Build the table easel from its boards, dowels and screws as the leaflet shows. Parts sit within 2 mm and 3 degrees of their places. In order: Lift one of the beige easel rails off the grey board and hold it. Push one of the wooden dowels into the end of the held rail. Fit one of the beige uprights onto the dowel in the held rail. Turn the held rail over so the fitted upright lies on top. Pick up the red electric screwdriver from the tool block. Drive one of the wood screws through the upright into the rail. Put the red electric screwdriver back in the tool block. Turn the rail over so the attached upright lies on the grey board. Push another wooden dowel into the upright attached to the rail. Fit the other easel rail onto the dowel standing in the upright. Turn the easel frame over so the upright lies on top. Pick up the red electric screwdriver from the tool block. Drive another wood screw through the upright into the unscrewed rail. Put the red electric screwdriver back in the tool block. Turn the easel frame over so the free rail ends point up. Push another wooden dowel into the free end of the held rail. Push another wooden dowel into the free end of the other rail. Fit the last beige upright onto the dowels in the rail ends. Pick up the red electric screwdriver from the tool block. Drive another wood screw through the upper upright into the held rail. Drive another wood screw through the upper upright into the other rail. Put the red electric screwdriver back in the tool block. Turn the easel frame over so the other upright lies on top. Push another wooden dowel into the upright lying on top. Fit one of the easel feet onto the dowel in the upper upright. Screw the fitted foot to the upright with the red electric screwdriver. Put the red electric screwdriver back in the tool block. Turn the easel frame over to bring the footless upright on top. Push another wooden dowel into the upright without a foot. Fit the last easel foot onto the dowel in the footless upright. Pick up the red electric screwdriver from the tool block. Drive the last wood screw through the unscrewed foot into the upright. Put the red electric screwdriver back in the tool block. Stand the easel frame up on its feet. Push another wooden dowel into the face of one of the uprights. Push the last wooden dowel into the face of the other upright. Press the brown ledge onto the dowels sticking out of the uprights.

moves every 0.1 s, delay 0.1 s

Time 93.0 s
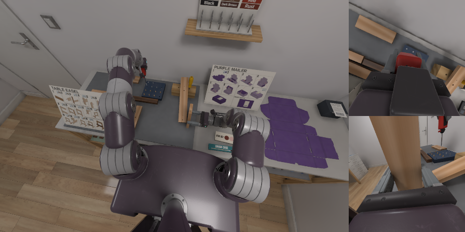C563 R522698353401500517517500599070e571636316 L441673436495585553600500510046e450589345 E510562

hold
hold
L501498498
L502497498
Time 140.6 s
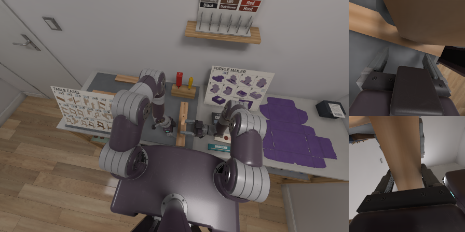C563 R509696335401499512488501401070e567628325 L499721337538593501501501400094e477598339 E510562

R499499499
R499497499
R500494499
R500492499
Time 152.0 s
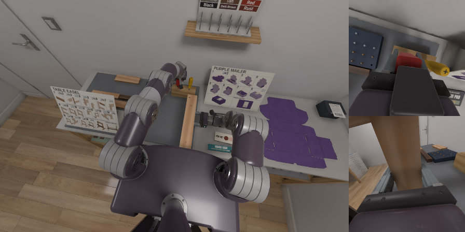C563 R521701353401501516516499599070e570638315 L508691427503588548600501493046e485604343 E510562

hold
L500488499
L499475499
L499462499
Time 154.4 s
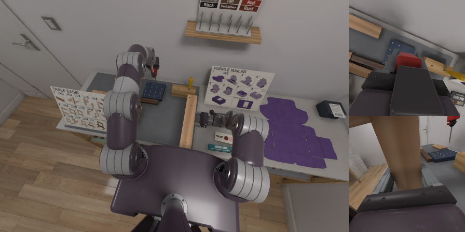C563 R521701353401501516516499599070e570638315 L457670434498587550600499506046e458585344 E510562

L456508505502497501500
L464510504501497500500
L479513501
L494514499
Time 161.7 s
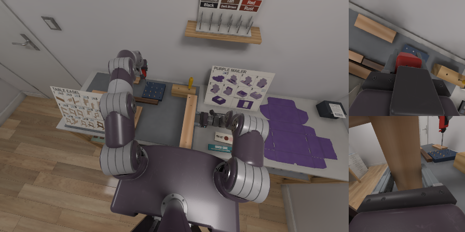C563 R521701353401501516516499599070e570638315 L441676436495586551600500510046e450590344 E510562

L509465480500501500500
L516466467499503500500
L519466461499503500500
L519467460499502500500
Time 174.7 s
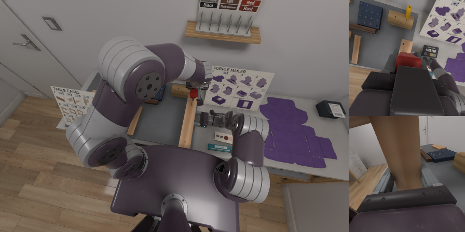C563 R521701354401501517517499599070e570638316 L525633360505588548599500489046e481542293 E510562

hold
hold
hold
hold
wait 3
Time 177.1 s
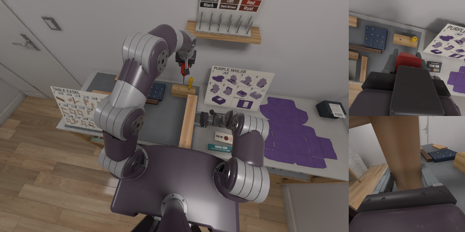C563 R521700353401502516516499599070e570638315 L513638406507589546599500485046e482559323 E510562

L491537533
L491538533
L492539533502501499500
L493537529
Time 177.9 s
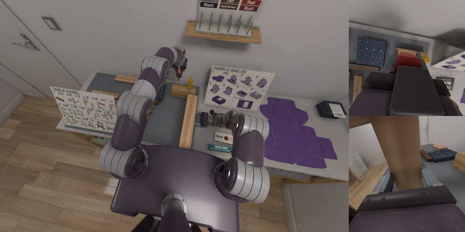C563 R521700353401501516516499599070e570638315 L508668427508588547599500484046e482587340 E510562

hold
hold
hold
hold
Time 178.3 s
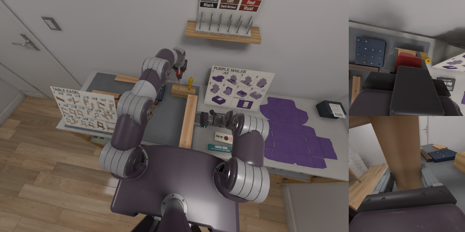C563 R521700353401501516516499599070e570638315 L508669427508588547599500484046e482587340 E510562

hold
hold
hold
L499502498
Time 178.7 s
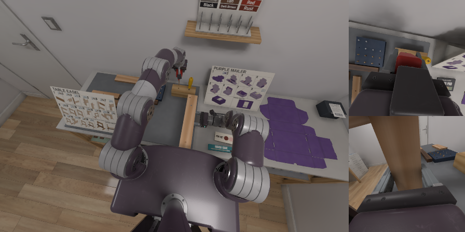C563 R521700353401501516516499599070e570638315 L508669427508588547599500484046e482587340 E510562

L498505497
L498508497
L498509497
L499509497
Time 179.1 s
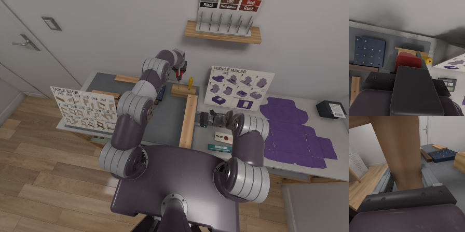C563 R521700353401501516516499599070e570638315 L508672427508588547599500484046e482590341 E510562

L499508498
L499510499
L499515499
L499521498
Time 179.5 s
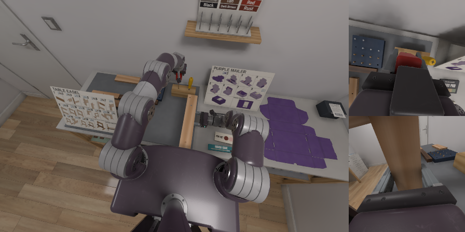C563 R521700353401501516516499599070e570638315 L508678427508588547599500484046e482594341 E510562

L500524498
L500522499
L499516499
L499508498
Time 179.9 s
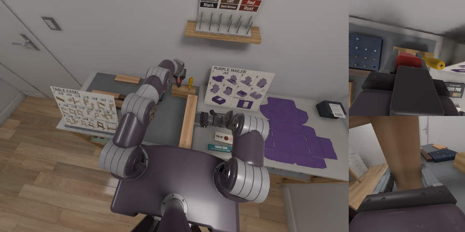C563 R521700353401501516516499599070e570638315 L508688427508588547599500484046e483602342 E510562

L499502498
hold
hold
hold
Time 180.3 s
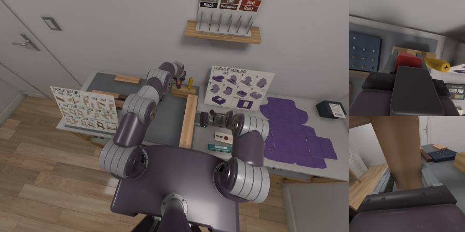C563 R521700353401501516516499599070e570638315 L508690427508588547599500484046e483603343 E510562

R499493499498500501500 L500499499500500500526
R499487498495500501500 L499498498
R499484497485500503500 L498488492
R499486496475500505500 L497477486
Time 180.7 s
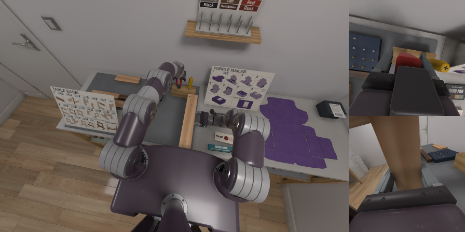C563 R521697353401502516516506598070e570633316 L508689426508588547599500484072e483600342 E510562

R500489494471499506500 L497466480
R500491492471499506500 L494461477499500500495
R499492490472500505500 L482469480498502501500
R499493488473500505500 L468481485497505502492
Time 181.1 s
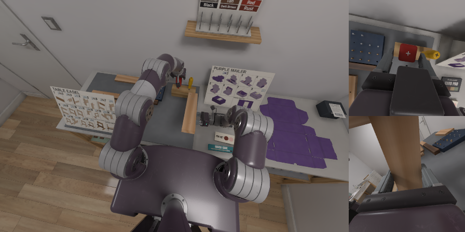C563 R521694350401501516514551585070e571628318 L505675419508588547599500483067e480581337 E510562

R498493487473499505500 L458495491495506502500
R498493486473499505500 L454506495494507502492
R498493485473500506500 L455517496494507502500
R499493483473500506500 L459525495495507502493
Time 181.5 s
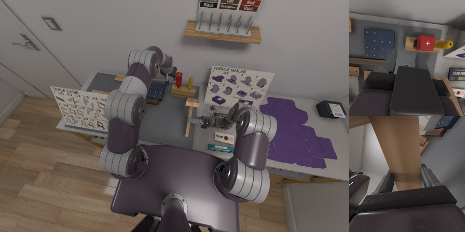C563 R521691345401500515509584553070e573625318 L488675416510591540596501473051e470579339 E510562

R499492482473499505500 L466533495495507502500
R499492481472499506500 L471538496495507502492
R499493482473499506500 L474540497496508502500
R499493482474499505500 L476541496496508502493
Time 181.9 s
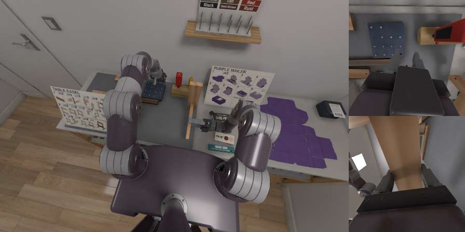C563 R520689337401499516501600509070e575621318 L473690414512594531593501463036e461591344 E510562

R499493482473500505500 L477542496496507502500
R499492481472500506500 L477540497496507502496
R499492482473499506500 L481533497497506502500
R499493483474499506500 L486524497498504502500
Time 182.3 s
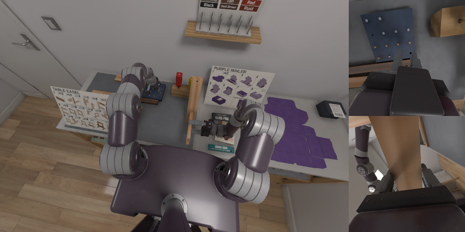C563 R520686329401499516493592462070e577618317 L463709413513597523588500452025e456609346 E510562

R499493484474500506500 L491514498499502501500
R499494485474500505500 L496506498
R500496486473499505500
R500498488473500506500
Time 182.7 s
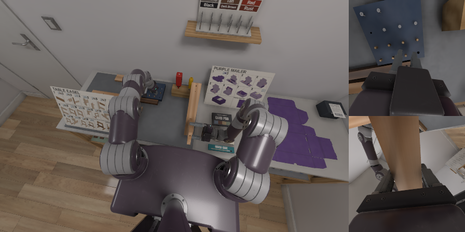C563 R520684323401499516487565425070e580617317 L460715412512597521586500450025e454614346 E510562

R500503489473500506500
R499508491473500505500
R499515494473500505500
R500520495476500505500
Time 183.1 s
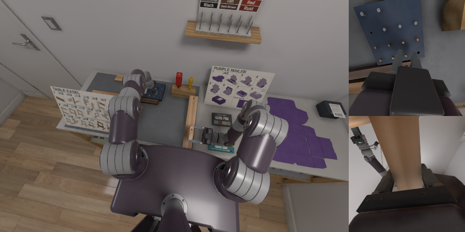C563 R520687319401499517484523404070e581622316 L460715412512597521586500450025e454613346 E510562

R500518497485500503500 L500499499
R500514498494501501500
R499509499499501500500
R499505499
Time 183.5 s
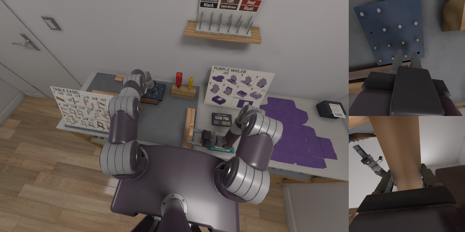C563 R520695318401498517483500401070e581629315 L460715412512597521586500450025e454614346 E510562

R500502499
R500501499500500500500
hold
hold
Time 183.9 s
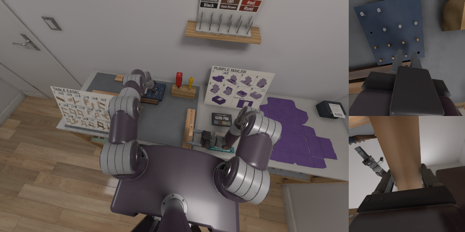C563 R520696318402498517483501402070e581629316 L460715413512597521586500450025e455614347 E510562

hold
hold
L501498499
hold
L501499500
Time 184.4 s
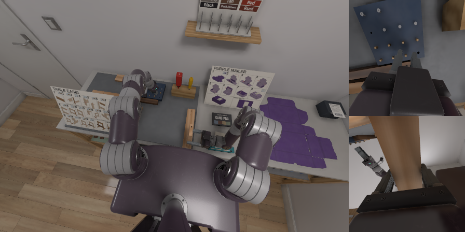C563 R520696318402498517483501402070e581629316 L460714413512597521586500450025e455614347 E510562

hold
L500499499
hold
hold
hold
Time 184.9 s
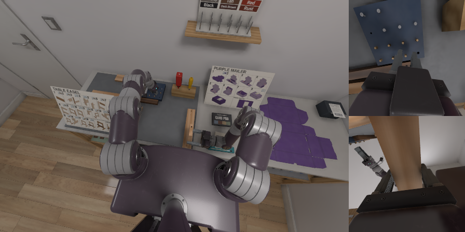C563 R520696318402498517483501401070e581629316 L460714413512597521586500450025e455614347 E510562

hold
hold
L500504498
L499509498
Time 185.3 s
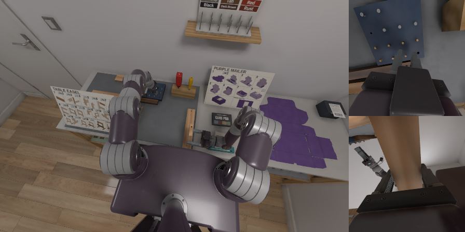C563 R520696318402498517483501401070e581629316 L460715413512597521586500450025e455615347 E510562

L499512499
L499513499
L499510498
L499505498
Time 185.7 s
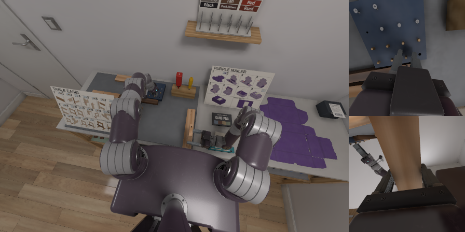C563 R520696318402499517483501401070e581629315 L460720413512597521586500450025e454620346 E510562

L500502499
L500500500
L500500499
hold
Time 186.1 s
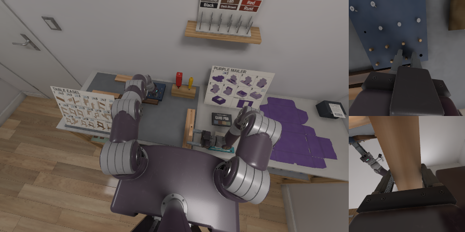C563 R520696318401498517483501401070e581629315 L460722413512597521586500450025e454622346 E510562

L500499499500500500475
hold
hold
hold
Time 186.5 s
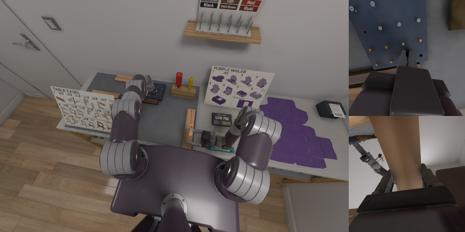C563 R520696318401498517483501401070e581629316 L460722413512597521586500450006e454622346 E510562

hold
hold
L500493499
L500486498
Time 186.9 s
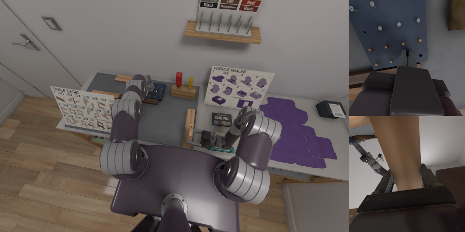C563 R520696318401498517483501401070e581629315 L460722412512597521586500450006e454621346 E510562

L503475497
L509468495499501500500
L525477488
L541491481499501500500
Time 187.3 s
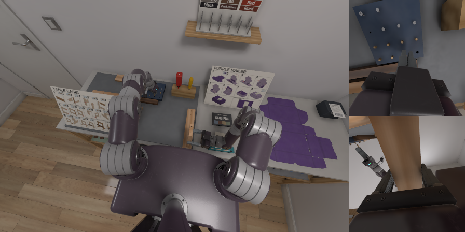C563 R520696318401498517483501401070e581629316 L463711411512597521586500449006e458607346 E510562

L547497478500502500500
L548497478
L548498478
L547498478499502500500
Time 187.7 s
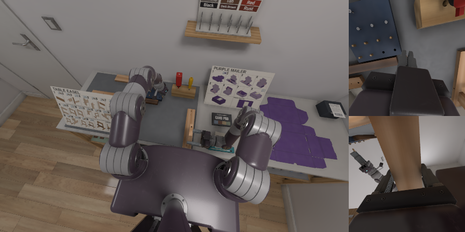C563 R520696319401498517483501401070e581630316 L483710402512597521585501448006e470601344 E510562

L547498479
L546498479500501499500
L546498478500501499500
L547497479500502499500
